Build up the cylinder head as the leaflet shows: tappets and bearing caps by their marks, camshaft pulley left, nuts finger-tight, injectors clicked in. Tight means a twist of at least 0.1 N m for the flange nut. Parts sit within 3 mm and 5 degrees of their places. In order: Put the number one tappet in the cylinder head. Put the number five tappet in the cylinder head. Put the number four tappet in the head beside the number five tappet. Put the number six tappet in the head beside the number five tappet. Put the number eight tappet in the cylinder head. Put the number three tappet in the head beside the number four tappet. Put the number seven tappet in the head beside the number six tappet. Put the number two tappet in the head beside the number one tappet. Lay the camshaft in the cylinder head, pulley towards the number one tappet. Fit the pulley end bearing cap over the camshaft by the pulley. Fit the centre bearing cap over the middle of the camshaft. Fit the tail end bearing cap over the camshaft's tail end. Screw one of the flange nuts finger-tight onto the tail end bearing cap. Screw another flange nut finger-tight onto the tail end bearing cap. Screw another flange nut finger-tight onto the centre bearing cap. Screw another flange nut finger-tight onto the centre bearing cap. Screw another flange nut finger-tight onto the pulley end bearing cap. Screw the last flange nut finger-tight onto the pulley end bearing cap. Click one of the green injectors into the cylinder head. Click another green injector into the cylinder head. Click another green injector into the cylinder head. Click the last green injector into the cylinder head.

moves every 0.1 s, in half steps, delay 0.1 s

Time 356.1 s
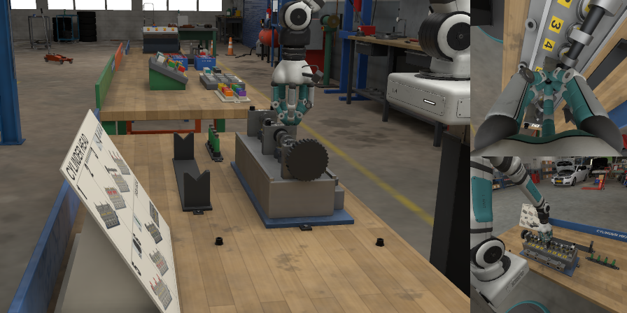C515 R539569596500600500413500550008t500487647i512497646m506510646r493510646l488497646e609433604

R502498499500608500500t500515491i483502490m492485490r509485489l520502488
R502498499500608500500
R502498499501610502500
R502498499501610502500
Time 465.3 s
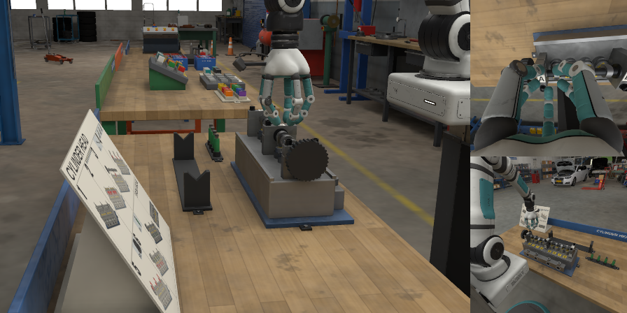C515 R530559552503600493576502565034t500475647i523492647m515520647r486520647l477492647e603436591

R465510609
R467512608
R468512610503500501500
R468512610
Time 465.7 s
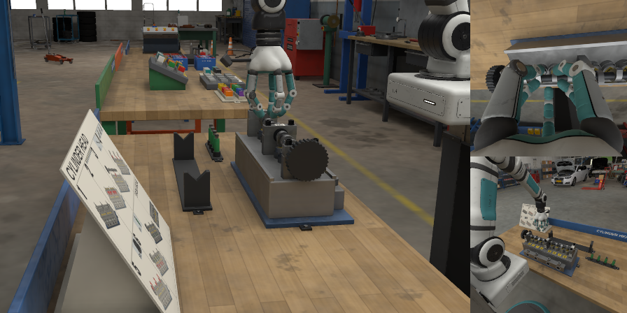C515 R523560572503600494577502564034t500475647i524492647m515520647r485520647l476492647e600437598

R468512610503502501500
R467512608503502501500
R467512608504502501500
R467512608
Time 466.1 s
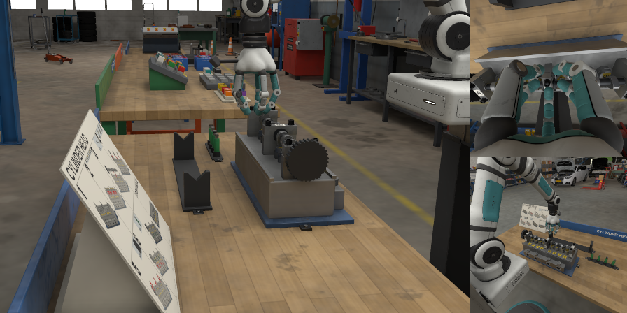C515 R515563598503600495577501563034t500475647i524492647m515520647r485520647l476492647e594439605

R467512608503502503500
R467512608
R467512608
R467512608503502501500
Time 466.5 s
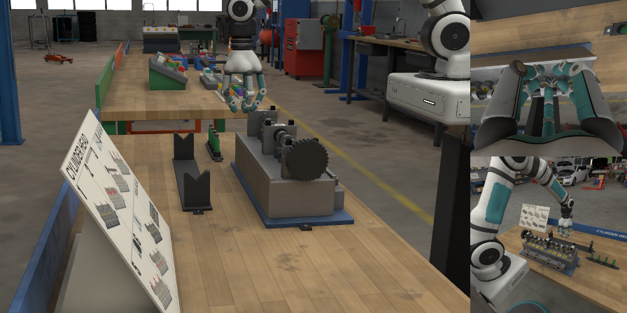C515 R507566621502600496578501562034t500475647i524492647m515520647r485520647l476492647e588443613

R469512607505502502500
R469512607
R466512606
R466516606503502501500
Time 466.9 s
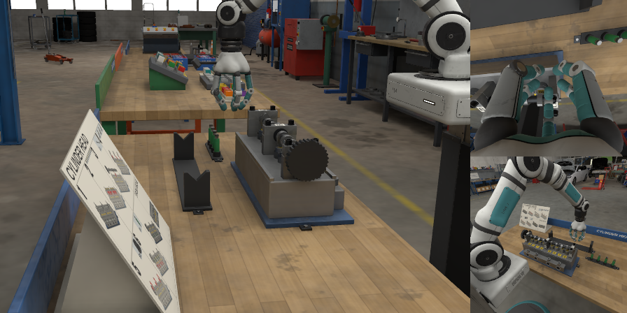C515 R500569644501600498579501562034t500475647i524492647m515520647r485520647l476492647e581450623

R469528603
R472544593
R477562572503500501500
R484570550
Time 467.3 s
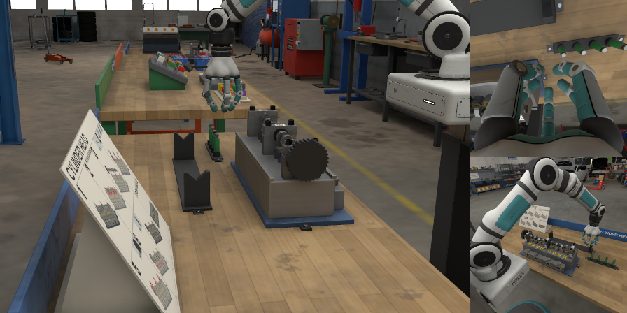C515 R492576666501600499579500561034t500475647i524492647m515520647r485520647l476492647e573461633

R494562524
R500542506
R501518497
hold
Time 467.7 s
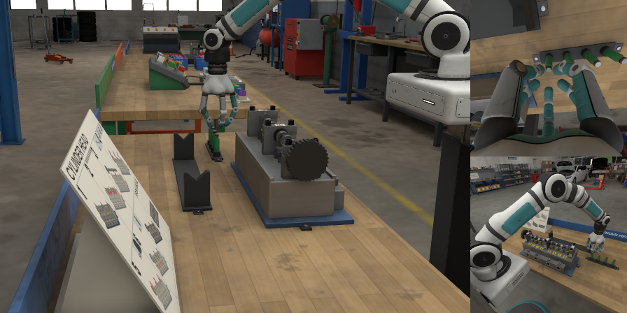C515 R490589673501600499579500561034t500475647i524492647m515520647r485520647l476492647e568470638

R503496497501500502500
R502496499
hold
hold
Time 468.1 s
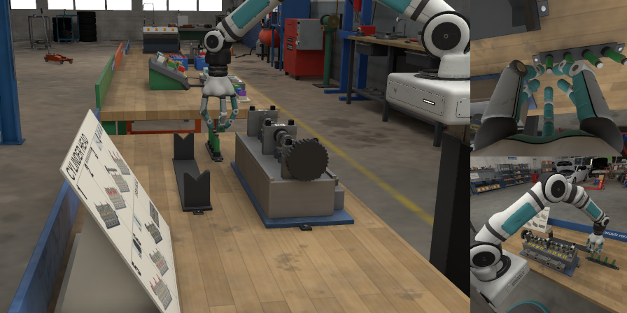C515 R490589673500600500579500561034t500475647i524492647m515520647r485520647l476492647e568470638

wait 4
R502512499t500503500i498501500m498498500r501498500l503501500
R500526500t500506500i495502500m497496500r503496500l505502500
R500530500m497496500l505502500
R501526497t500506500i495502500m497496500r503496500l506502500
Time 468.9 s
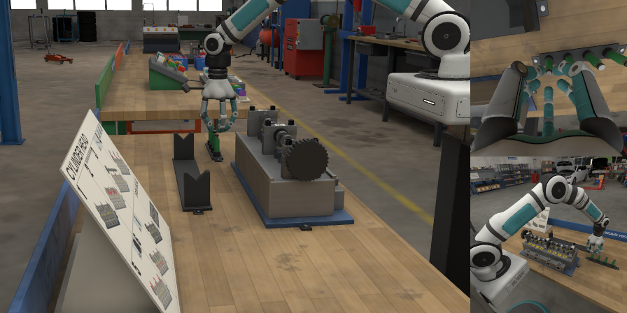C515 R490592673500600500579500561030t500478647i522493647m514519647r486519647l478493647e567472639

R501520497t500506500i495501500m497495500r503496500l506502500
R502516499t500506500i495501500m497495500r503496500l506502500
Rt500506500i495502500m496495500r503495500l506502500
Rt500506499i495502499m496495499r503495499l506502499
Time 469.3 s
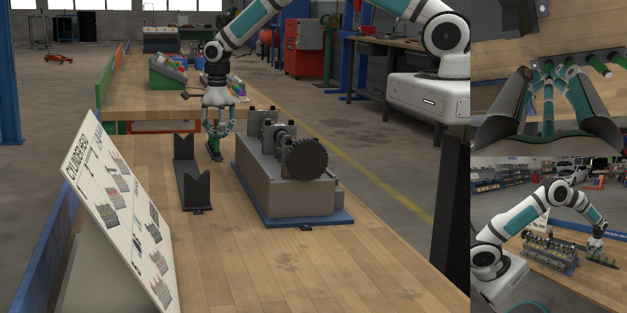C515 R490597673500600500579500561017t500485647i517495647m510513647r490514647l485495647e565475639

R502498499t500506499i495502499m496495499r503495499l506502499
Rt500503499i495502499r504496499l506502499
Rt500501499i495501500m500499499r503496500l506501500
R502494499i497501500r500500499l502500499
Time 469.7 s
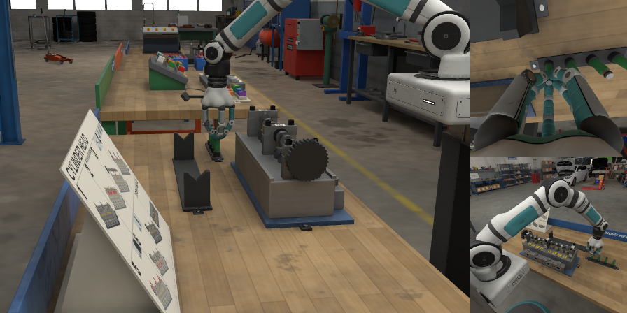C515 R490598673500600500579500561009t500489648i512496647m507511647r492511647l489497648e565475639

R502476499t500509495i490503493m492490493r506491493l512504492
R504454499t500517491i481506486m486481486r512483486l521508484
R506424494t500521487i474508480m482476480r516477481l528510478
R510402488i475507481m484477480r515478481l527510479
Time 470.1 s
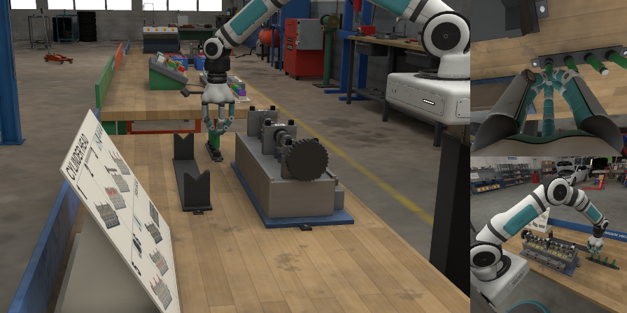C515 R490593673500600500579500561006t500491646i510497646m507510647r493510646l491497647e567472639

R518394474500498500500m484477480
R526398461l526510479
R534408447
R543420437500498500500
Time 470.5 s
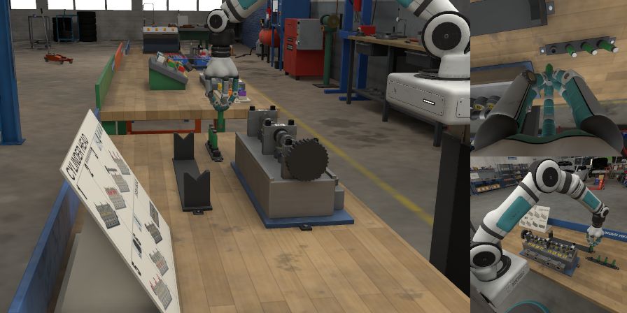C515 R493572668499600500579500562005t500491646i510497646m506509647r494509646l491497647e575459633

R550434427
R552444421499498498500
R555454416499498498500
R558462413499498498500
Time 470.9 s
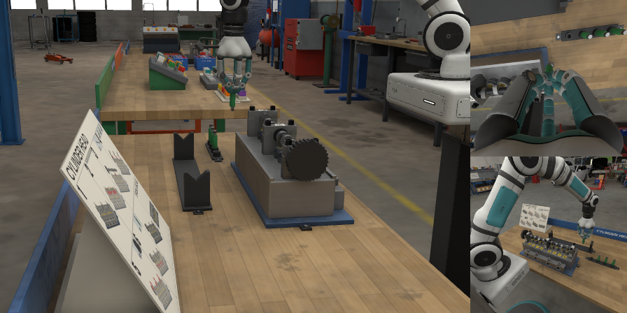C515 R503558653499600500578500563005t500491646i510497646m506509647r494509646l491497647e588445624

R562470412
R561478410499496498500
R561484410l525511480
R561488410498498501500
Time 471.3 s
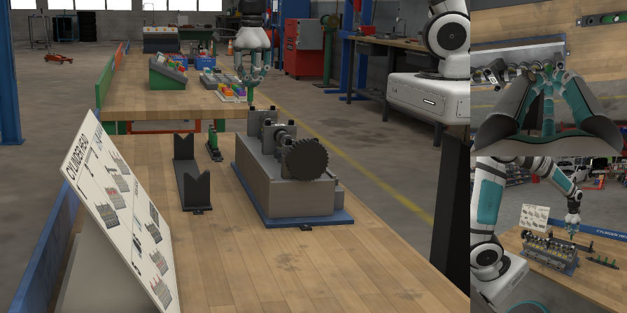C515 R515551634500600501577500564005t500491646i510497646m506509647r494509646l491497647e601436615

R561490410498498501500
R561492410
R561494410499498498500
R561496410499496498500
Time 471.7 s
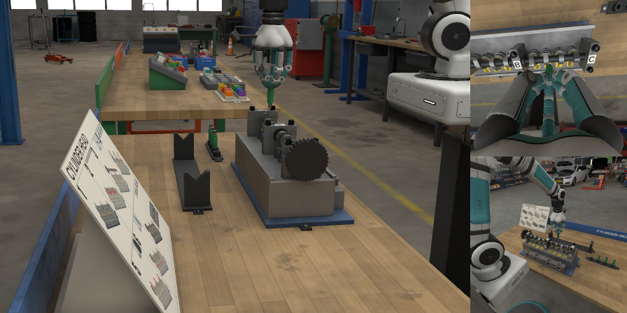C515 R528549614499600501576500565005t500491646i510497646m506509647r494509646l491498647e614431608

R561496410
R561496410498498501500
R562500412
R562506412497498499500
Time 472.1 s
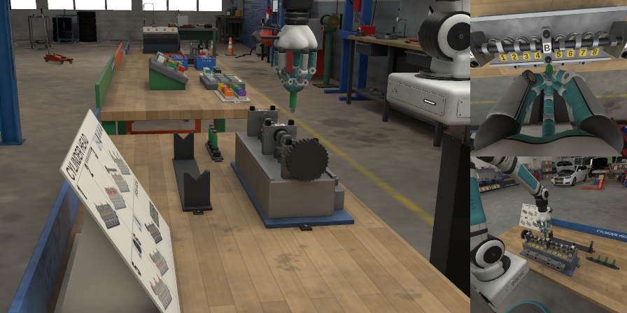C515 R539549597500600501574500567005t500491646i510497646m506509647r494509646l491498647e625429605

R560516412
R556528414497498499500
R550546422
R544564433497498499500
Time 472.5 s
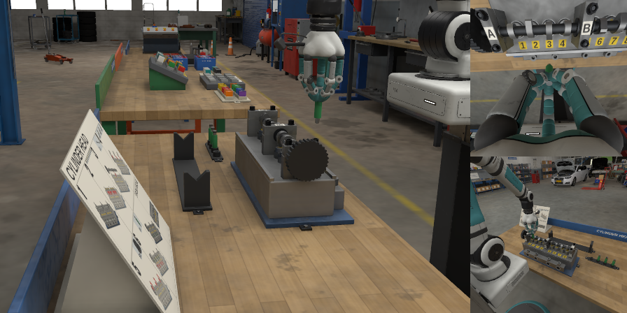C515 R554552575499600501573500568005t500491646i510497646m506509647r494509646l491498647e630429604

R532580452
R519584470498498501500
R509570488
R504548499
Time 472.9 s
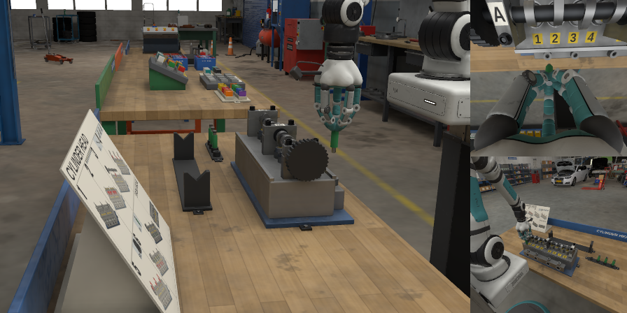C515 R561568564500600500572500569005t500491646i510497646m506509647r494509646l491498647e621430598

R501522502
R501506502500500500500
hold
hold
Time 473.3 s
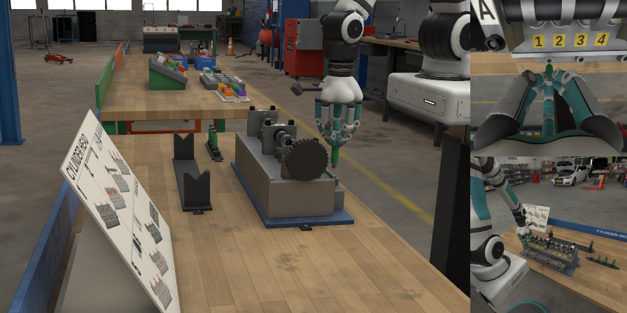C515 R561575563500600500572500569005t500491646i510497646m506509647r494509646l491498647e616432595

hold
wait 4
R499510503r514478482l525512480
R499522503
R499528503
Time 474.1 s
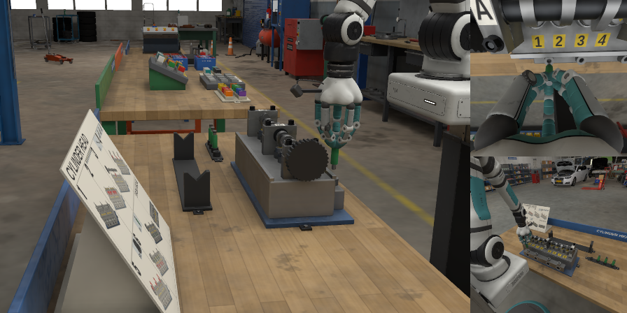C515 R561577563500600500572500569005t500491646i510497646m506509647r494509646l491498647e615432594

R499526503
R501522502
R501520502
R501522502
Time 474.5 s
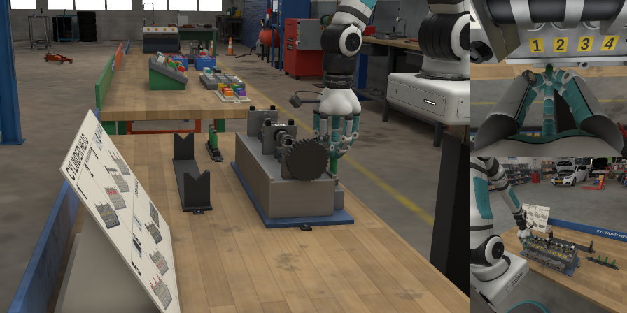C515 R561582563500600500572500569005t500491646i510497646m506509647r494509646l491498647e610434591

R501522504
R501518504
R503522501i476507482r515479481l527508479
R501522502
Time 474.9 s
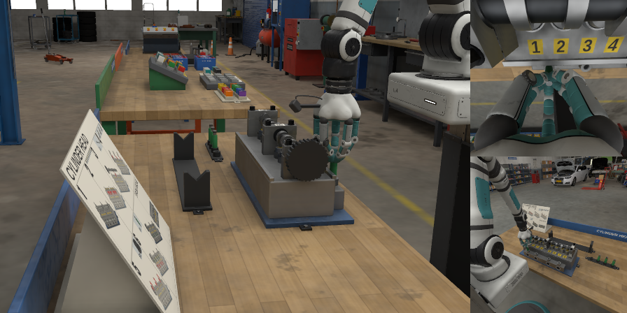C515 R561584563500600500572500569005t500491646i510497646m506509646r494509646l491498647e607435590

R501520502
R501512502
R501504502
R501498502
R501492502
